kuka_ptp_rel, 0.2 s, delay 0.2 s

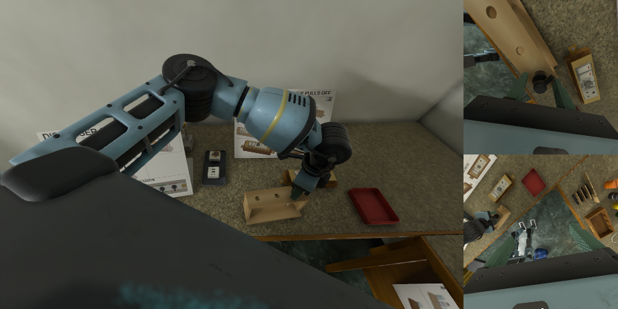R joints -2 139 35 86 135 -97 23, 438 -358 498, 0 0 -100, 0 -100 0, 110. L joints 113 1 -108 85 -83 73 -21, 439 -59 136, 0 0 -100, 97 -23 0, 50. Torso joints 471. Base. Head 25 50. Camera 140 33 585, 58 27 -77, 42 -91 0

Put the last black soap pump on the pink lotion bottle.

; hold
